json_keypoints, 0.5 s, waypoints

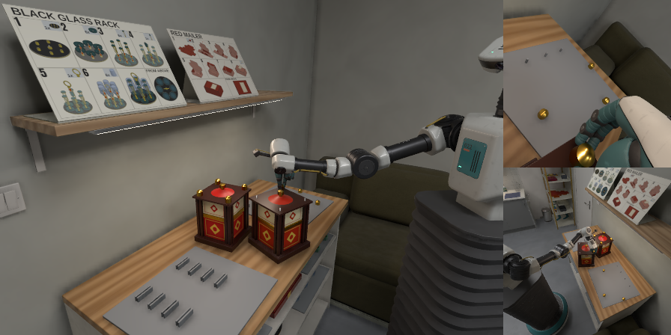R 594 -354 237, 0 0 -100, -40 -92 0, 22, tips 14 26 125, 24 63 126, 6 64 126, -10 43 56, -22 42 51. Base. Camera 790 782 724, -5 -94 -33, -100 6 0
{"arm": {"points": [594.0, -354.3, 357.3, 601.8, -335.1, 237.3, 585.2, -373.8, 237.4], "thumb": [13.6, 26.3, 124.6], "index": [24.4, 62.8, 125.5], "middle": [6.4, 64.2, 125.6], "ring": [-10.1, 42.6, 55.8], "little": [-21.8, 41.9, 51.0]}, "base": [0.0, 0.0, 0.000]}

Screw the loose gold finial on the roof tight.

{"arm": {"points": [593.6, -354.0, 356.8, 602.0, -331.1, 236.7, 584.0, -376.9, 236.8], "thumb": [14.5, 24.7, 124.6], "index": [24.4, 68.6, 125.6], "middle": [6.5, 68.4, 125.8], "ring": [-10.1, 41.6, 59.8], "little": [-21.9, 40.9, 54.2]}, "base": [0.0, 0.1, 0.001]}
